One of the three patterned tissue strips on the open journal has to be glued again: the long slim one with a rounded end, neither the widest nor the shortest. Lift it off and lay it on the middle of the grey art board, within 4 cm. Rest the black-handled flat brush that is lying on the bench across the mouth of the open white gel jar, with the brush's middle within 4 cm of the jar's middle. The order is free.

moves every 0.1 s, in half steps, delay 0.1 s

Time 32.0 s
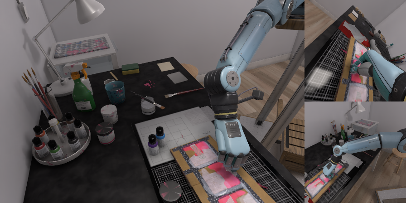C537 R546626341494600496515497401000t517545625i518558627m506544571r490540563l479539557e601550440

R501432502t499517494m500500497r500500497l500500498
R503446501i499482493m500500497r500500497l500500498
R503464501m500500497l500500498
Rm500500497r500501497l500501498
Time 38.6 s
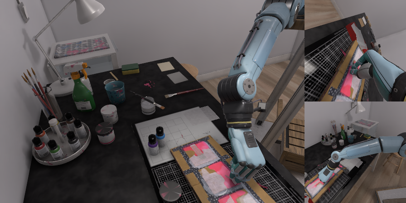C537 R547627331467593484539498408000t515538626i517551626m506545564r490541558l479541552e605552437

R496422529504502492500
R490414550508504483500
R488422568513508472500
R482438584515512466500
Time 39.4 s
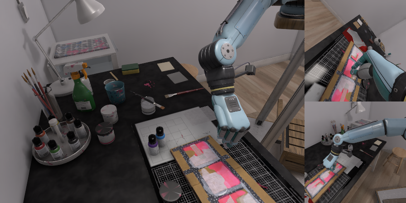C537 R543610349489599496532499405000t515538626i517551626m506545564r490542557l478541552e599534444

hold
hold
R502496503502500499500
hold
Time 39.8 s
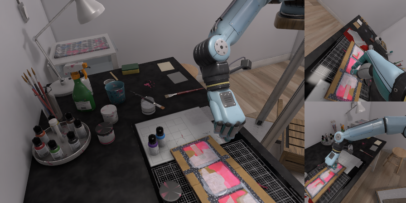C537 R543610352493600497530499405000t515538626i517551626m506545564r490542557l478541552e597533446

R501498502
hold
hold
hold
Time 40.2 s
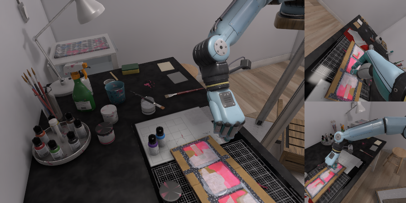C537 R543610352493600498530500405000t515538626i517551626m506545564r490542557l478541552e597534446

R497498536
R490500572e486428541
R483502615499500498500e475402567
R480504639501500497500e470404578
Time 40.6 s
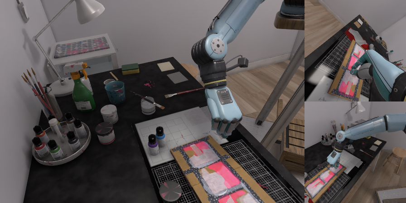C537 R542610356493600498531500405000t515538626i517551626m506545564r490542557l478541552e597530448

R479504652503500493500
R478504657503500491500
R476504658505500487500
R476506661506498484500
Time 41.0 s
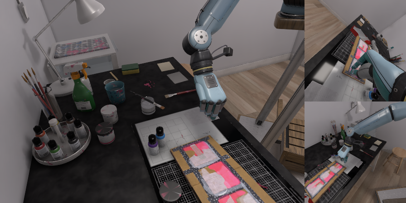C537 R539611380496600498530500405000t515538626i517551626m506545564r490542557l478541552e592516461

R476506658506498484500
R475506659505498482500e469478579
R475506659507498481500
R475506659507498481500
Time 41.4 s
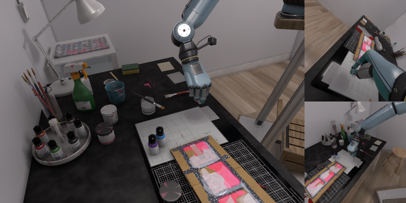C537 R535612404505600501531500405000t515538626i517551626m506545564r490542557l478541552e586510474

R475506659507500481500
R475506659507500481500
R475506659507500481500
R474506658507498481500
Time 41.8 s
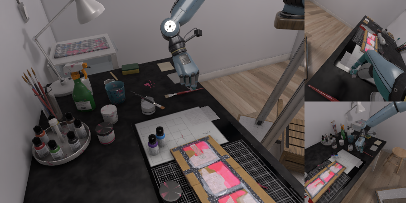C537 R531614428514599504531500405000t515538626i517551626m506545564r490542557l478541552e582509486

R475508659508498483500e474514566
R475508659506498484500e474518566
R476508658506500484500e476520564
R475512657504500485500
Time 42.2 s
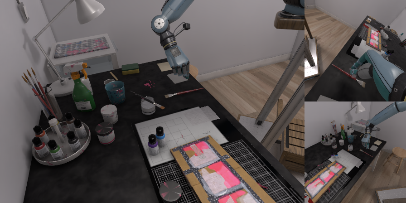C537 R527615452523597507532500405000t515538626i517551626m506545564r490542557l478541552e577511497

R477524655
R479538647503500493500
R483560625
R487576595
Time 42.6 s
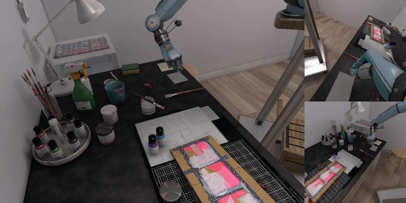C537 R524619476528596509532499405000t515538626i517551626m506545564r490542557l478541552e574515508

R494578559502498499500
R497570531e481556508
R501552512
R502534503
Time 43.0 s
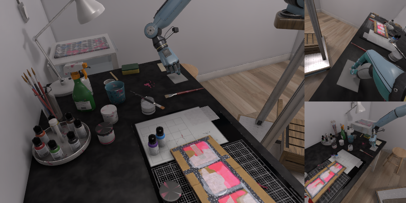C537 R522631486529595510532500405000t515538626i517551626m506545564r490542557l478541552e570524514

hold
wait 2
R502500499
hold
hold
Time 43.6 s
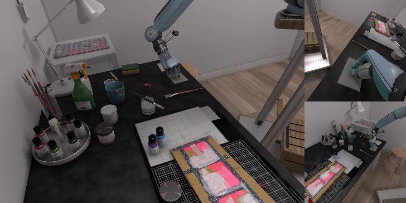C537 R522634486529595510533500405000t515538626i517551626m506545564r490542557l478541552e569527513

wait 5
Rt500512497i501490497
Rt500505498i500498499m500499503r500500502l501499502
Rt500495499i498510501m500499507r500499504l501498503
Rt500491499i497516501m500499508r500498508l501498506
Rt500491498i498515499m500500506r500499506l500499505
Rt499491499m500500504r500500504
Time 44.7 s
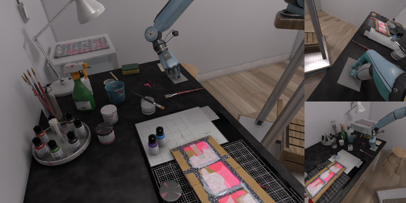C537 R522634486529595510533500405000t516536625i516557627m506543571r490541562l479539556e569527513

Rt499497500i499506498r500500502l500500502
Ri500501500
R503496501499500503500t500500501i500499501
R503492501497500509500
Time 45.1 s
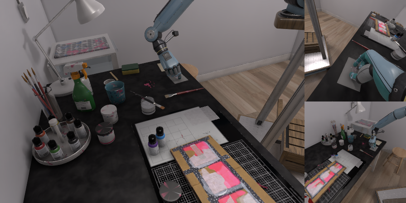C537 R522634486529595510533500405011t515529624i515566624m506543575r490540566l479539559e569527513

R504488502493500519500
R504482502492500527500
R503480501489500534500t500501500
R503480501489500537500
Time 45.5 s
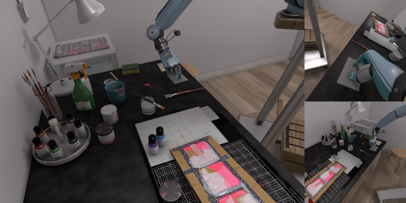C537 R522633486522597508533500405011t515529625i515565625m506543575r490540566l479539560e570522515

R500484500489500534500
hold
hold
hold
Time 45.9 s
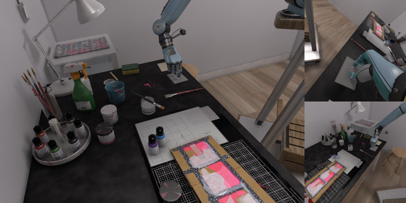C537 R521631486505600502533501405010t515529625i515565625m506543575r490540566l479539560e574513519

hold
hold
R499502498498502504500t500502500i500499500
R496506498497502507500t500503499i500497499m500500499
R496512498t501508498i501493498m500500498r500500498l500500499
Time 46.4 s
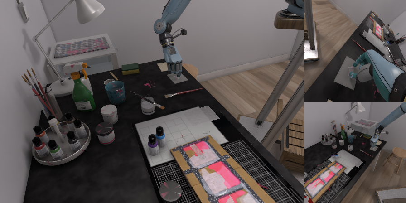C537 R521631485503600502533501405010t515530625i515565625m506543575r490540566l479539560e574513520

R497514499499500506500t500501500i500499500m500500499r500500499l500500499
R500516500t500504499i500497499
R500514500t500506498i501494498m500500497r500500498l500500498
R503510501t499497501i499501501m500500501r500500501l500500501
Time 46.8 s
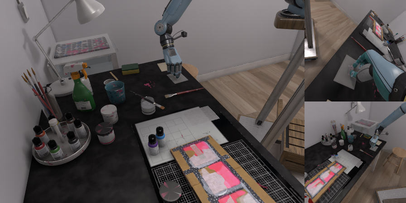C537 R520633485500600500532500405003t516534624i516561625m506543573r490540565l479539559e573514521

hold
Ri499505502
Rt500495501i499505501
Ri499505501
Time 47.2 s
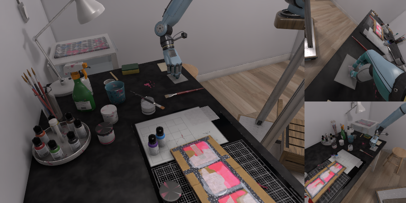C537 R520634485500600500532500405003t515533624i516560625m506543574r490540566l479539560e573514521

Rt500496501i499505501
Rt500496500i499505501
hold
Ri499505501
hold
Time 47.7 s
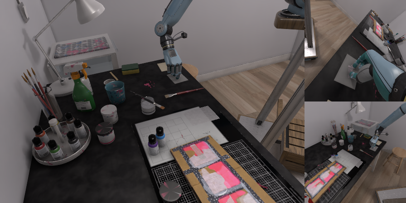C537 R520634485500600500532500405008t515530624i515561625m506543574r490540566l479539560e573514521

Ri499507501
R502504499t500497500i499511500
Rt500493500i499516500
Rt500489500i499520500
Rt500484500i500521499
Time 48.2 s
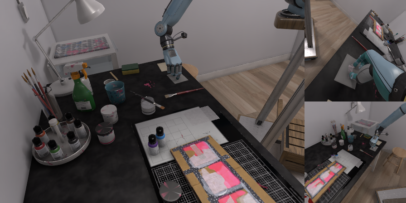C537 R520634485500600500532500405011t515528624i515565625m506543574r490540566l479539560e573514521

Rt500486500i500517499
Rt501489500i501511499
R503500501i500498501
Rt501494500i500491501
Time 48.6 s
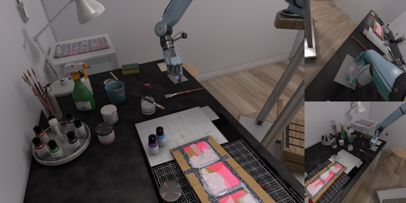C537 R520634485500600500532500405035t515515624i515588624m506543574r490540566l479539560e573514521

Rt500496500i500490501
Rt500508500i501490501
Rt501523498i502481499m500500497r500500497l500500498
Rt502535493i503470494l501500497
